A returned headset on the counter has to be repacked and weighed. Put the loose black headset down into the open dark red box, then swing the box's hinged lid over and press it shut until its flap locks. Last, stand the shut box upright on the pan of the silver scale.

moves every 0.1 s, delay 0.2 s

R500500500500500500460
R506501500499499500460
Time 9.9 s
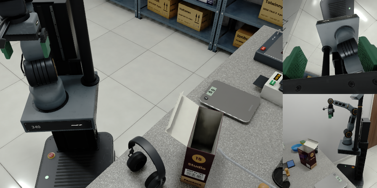C544 R421615406500600501400500493094e392598479

R515504500499496499460
R528507500498493498500
R539510499496490497460
R547511499495488496460
R550512499495487496463
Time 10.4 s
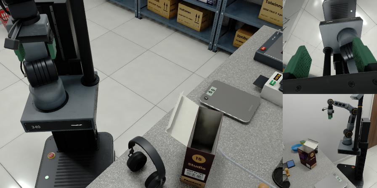C544 R430617406502600498401501486072e391598478

R552513499495487496500
R553513500495487495500
R553512500495487495500
R553512500495487496500
R553512499495486496500
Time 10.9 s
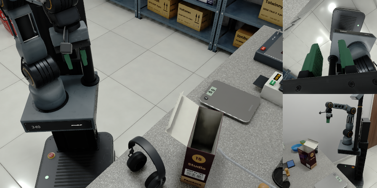C544 R457624406510599490407505462030e392596469

R553513499495486495500
R553512499495487495500
R553512500495487496500
R553512500495486496500
R553512500495487495500
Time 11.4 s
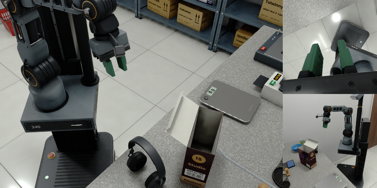C544 R485630406519597485420507441030e403596460

R553512500494487495500
R553512500494487496500
R553512500495486496500
R553512499495486496500
R553513499495487495500
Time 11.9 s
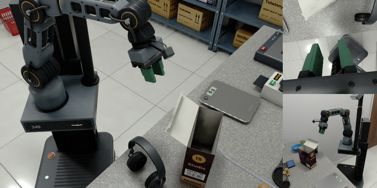C544 R514637407530594482437505422030e420600453

R553514499495488495500
R549517496495489496500
R545521492496491497500
R539524489497494498500
R534527487498496498500
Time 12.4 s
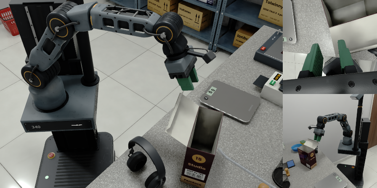C544 R541646406540590482456501410030e440610447

R525524487
R517518489
R509510493
R503504497
hold
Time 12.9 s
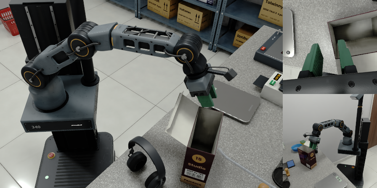C544 R555658400542589482461500408030e455624441

hold
R500501499
R502507498500499500500
R503513496
R504518496500498500500
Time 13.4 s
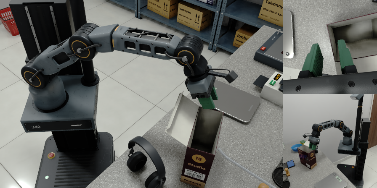C544 R555658400543589482461500408030e456625441

R504519497500497500500
R503518498500497500500
R502514499500497500500
R501507500
R500502500
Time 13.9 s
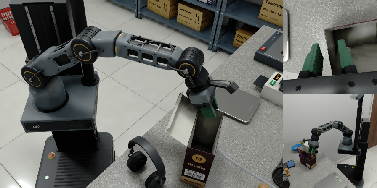C544 R557668398543589484465500406030e457628439

hold
hold
R500499500500500500470
hold
hold
hold
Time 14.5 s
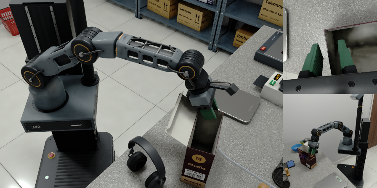C544 R558669398543589484466500406030e457628439

hold
hold
hold
hold
hold
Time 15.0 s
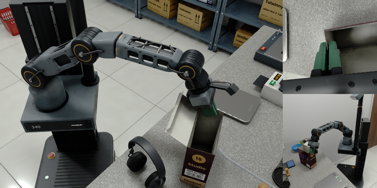C544 R558669398543589484466500406003e457628439

hold
R499491501
R497483504500499500500
R492483517500497500500
R485489530500495500500
R481494538500494500500
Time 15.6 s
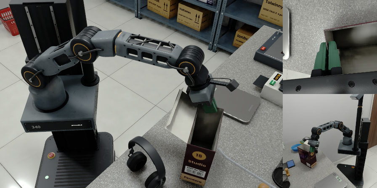C544 R557665400544589485467500406002e457627439

R480497538500494500500
R481501539500494501500
R481504538500494501500
R484509532500494500500
R488513523500496500500
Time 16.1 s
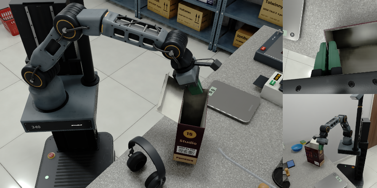C544 R547663420545589490478500403002e444612449

R494514512500498501500
R498511505
R499506501
hold
hold
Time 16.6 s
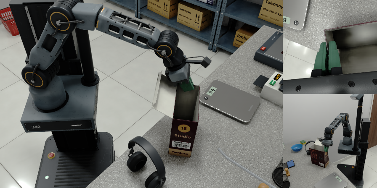C544 R543669429545589492483500402002e439608453

hold
R500501499500500500518
R500500499
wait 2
R500499500
hold
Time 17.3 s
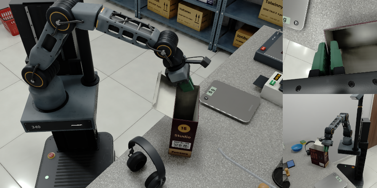C544 R543669428546589492483500402012e439608453

hold
hold
R500498500
R500492500e500492500
R500484500e500483500
R499477500e500478500
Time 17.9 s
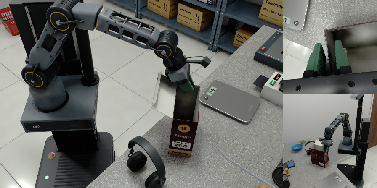C544 R543668429546589492483500402020e439608453

R499473500e499478500
R500476500e500479500
R500479500e501480500
R500480500e501480500
R500479500e500479500
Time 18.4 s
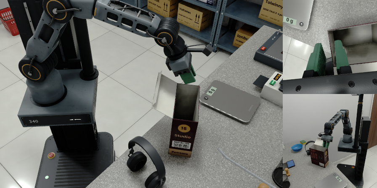C544 R543656429546589492483500402020e438597453

R500481500e501479500
R500488500e501481499
hold
hold
hold
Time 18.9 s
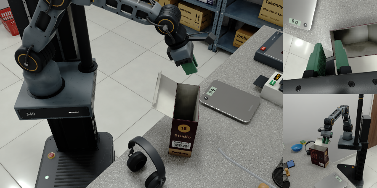C544 R543647429546589492483500402020e439586453

hold
hold
R495498493501503502540
R490497485502506504500
R485495476504509506500
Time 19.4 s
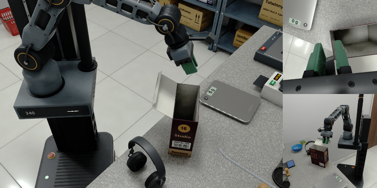C544 R543647429546589492483500402020e439586453

R481494469505512507500
R478494465505514508500
R477494464505514509500
R477493464505515510500
R477494463505515510500
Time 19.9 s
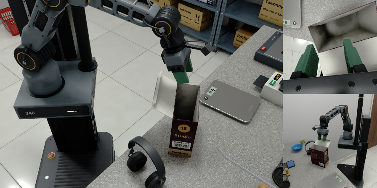C544 R534644415534594491465504407052e438586449

R477494463505515509500
R477494463505515509500
R477495463505515509500
R476498463505514509500
R476506463504512508500
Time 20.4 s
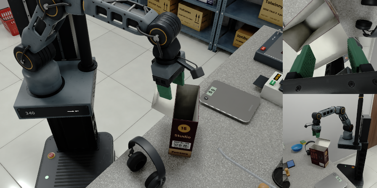C544 R522641395515599494440504420060e440590440

R477515463503511507500
R481525468502507505500
R485532474501504503500
R487535478
R489534481500500500500
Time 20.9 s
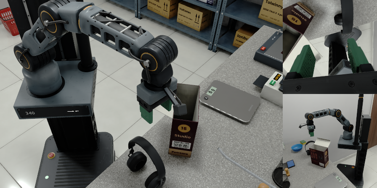C544 R510646376501600500424500435060e442597429

R492527485
R494518490
R497509496
hold
hold
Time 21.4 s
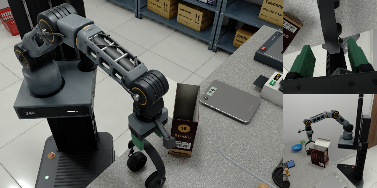C544 R505662367500600500423500436060e442600424

hold
R499506500500500500482
R499512500
R499517501
R499518501
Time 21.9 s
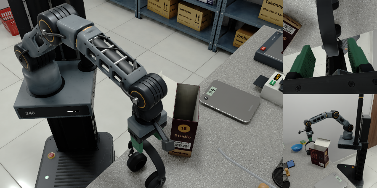C544 R504664367500600500423500436060e442600424

R499516501
R500512500
R500507500
hold
hold
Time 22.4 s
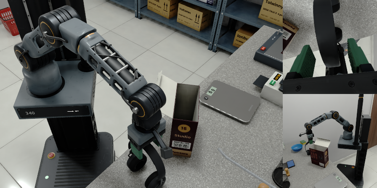C544 R504672367500600500423500436060e443601423

hold
hold
hold
R500500500500500500476
hold
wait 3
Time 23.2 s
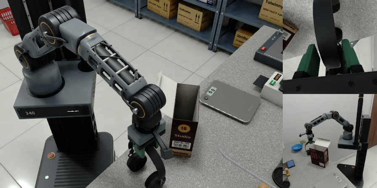C544 R504673367500600500423500436042e443601423

hold
hold
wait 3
R500490500
R500478500
R499464500500502499500
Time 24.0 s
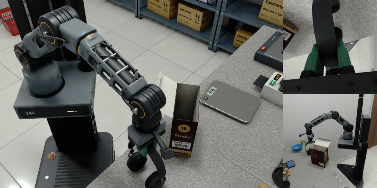C544 R504672367500600500423500436026e443601423

R497455502500504499500
R495449503500508498500
R494448505501511497500
R493448505501512497500
R493448505500513497500
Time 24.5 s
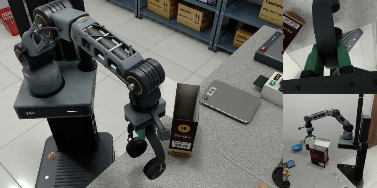C544 R503650368502600500418502443026e440597425

R493447506501514497500
R493447506501513497500
R494448507501514496500
R497450511501515496500
R505457519501516496500
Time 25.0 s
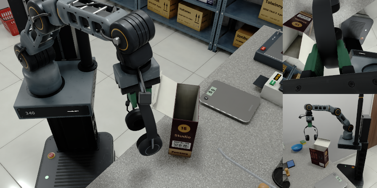C544 R499622371508600501407508465026e436593428

R513467526501517496500
R521480533501517496500
R527491538501516496500
R531499541501515496500
R532505540501513496500
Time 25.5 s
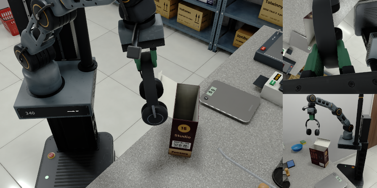C544 R505604384515599499401515495026e438592431

R529511535501510497500
R527515529501508498500
R524519521
R521521515500502499500
R518521512
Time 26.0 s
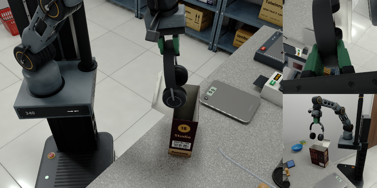C544 R521609403519598497403519516026e440590441

R516521511
R514519509
R511514506
R506507503
hold
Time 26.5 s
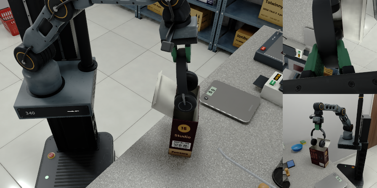C544 R530620409519598496403520517026e444591443

R500499500
hold
R500500500
R501507499500500501500
R503514498501500502500
R505519498501500503500
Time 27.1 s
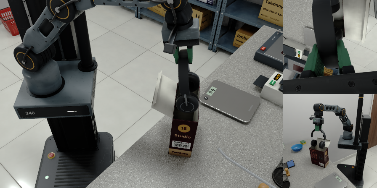C544 R532622409520598496403520517026e445592444

R505521499500500503500
R504525500500500504500
R504529499501500505500
R506534498501500505500
R507537498501500505500
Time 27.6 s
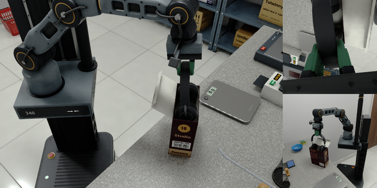C544 R534634409513599497402513517026e449596443

R507540499501500506500
R508542499501500506500
R506543499501500505500
R504542500501500503500
R501534500
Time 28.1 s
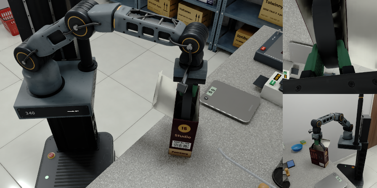C544 R538656408502600499401502517026e457605440

R500525500
R499516500
R500510500
R500504500
hold
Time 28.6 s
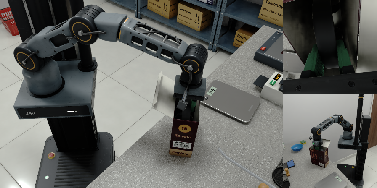C544 R538671408500600500401500517026e459609439

hold
R500499500500500500510
hold
hold
hold
hold
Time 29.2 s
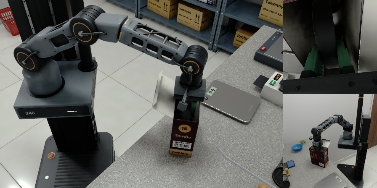C544 R538671408500600500401500517030e460609439

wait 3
R499490500
R499479500
R498468500
R495461501
R487456502
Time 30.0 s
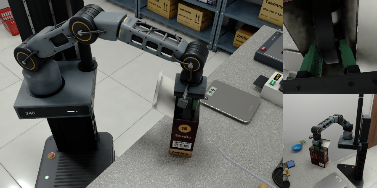C544 R538667408500600500401500517036e459608439

R478456504
R468464506499500496500
R460474507499500492500
R454487508498500489500
R452499508498500487500
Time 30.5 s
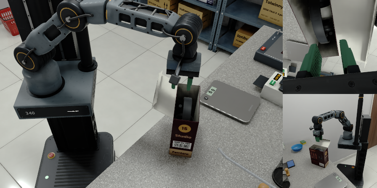C544 R530646409503600499402503517036e449596443

R452506508498499486500
R454508508498499486500
R467517506498500487500
R484527503498500490500
R499532500499500493500
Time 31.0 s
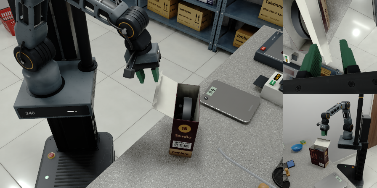C544 R505644414528596495405528516036e416576454

R506530499499500495500
R507525499500500497500
R506519499500500498500
R504510499
R501503500
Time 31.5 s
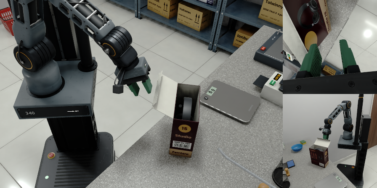C544 R503659414540591493410541515036e414576454

hold
hold
R506497499
R512494498
R515488498500500503500
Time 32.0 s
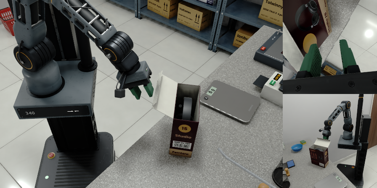C544 R504661414541591493410542515036e416576454

R515482497501500507500
R517480497502500509500
R520481496502500511500
R523484496502500512500
R525488496502500511500
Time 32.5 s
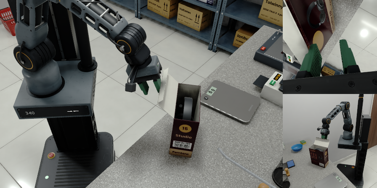C544 R511654413533594495407534516036e422578451

R526494496502500511500
R527498495502500512500
R527503495502500512500
R526508496501500510500
R521512496501500507500
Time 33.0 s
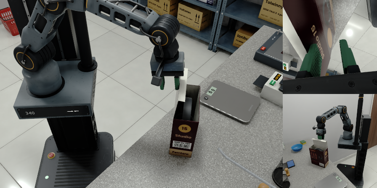C544 R525649410512599498402512517036e441589445

R516514497
R512515498500500501500
R509515499
R506514499
R503512499
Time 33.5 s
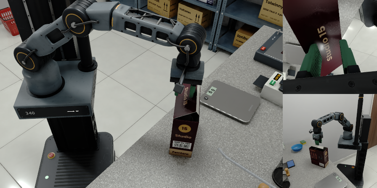C544 R535655409500600500401500517036e456604440

R500510500
R500509500
R500509500
R500509500
hold
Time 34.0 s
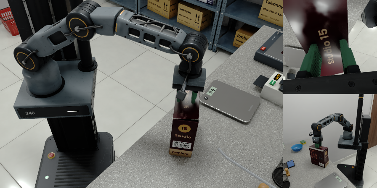C544 R537661408500600500401500517036e458606440

hold
hold
R500502500
R500503500
R500504500
R500505500
R500500500
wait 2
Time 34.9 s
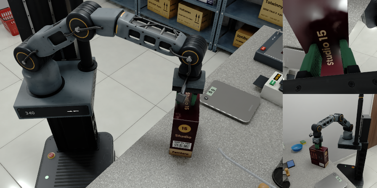C544 R537663408500600500401500517036e458606440

hold
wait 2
R500495501496500500540
R500491501492500501540
R501491503488500502540
R502495504485500503540
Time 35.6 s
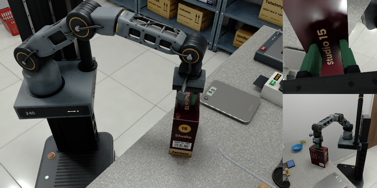C544 R537662409500600496401500517036e458606441

R502497504483500503540
R501497504482500503540
R501496504482501502540
R502497504483501502532
R502497504483500503500
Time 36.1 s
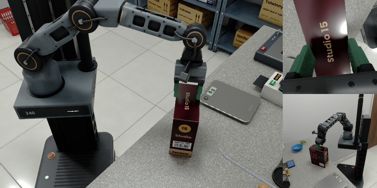C544 R537660410494594467401500517066e458603447

R501498505483500504500
R502497505482500503500
R502497505482500503500
R501498505483500503500
R502499505483500503500
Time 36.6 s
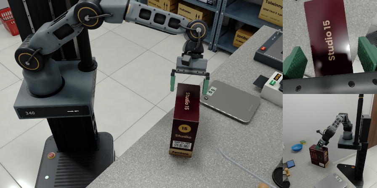C544 R539658413490578439401500517094e460604454

R502499505483500503500
R502498505483500503500
R501499505483500503500
R501499505484500502500
R501499504490500501500
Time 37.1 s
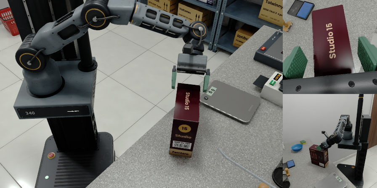C544 R539657416486555417401500517094e463608460

hold
R500500500499500500500
hold
R500500500
hold
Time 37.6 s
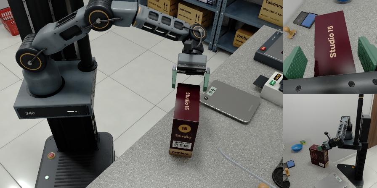C544 R540657417485543411401501517094e465611463

hold
R499500499
hold
hold
hold
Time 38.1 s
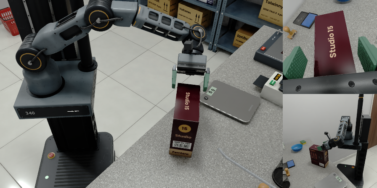C544 R540657417485543411401501517094e465611463

R500507500
R500515499
R500521499
R500523500
R500521500
R500515500
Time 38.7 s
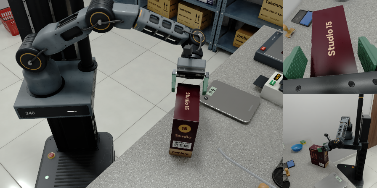C544 R540662416485543411401501517094e466613462

R500508500
hold
hold
hold
hold
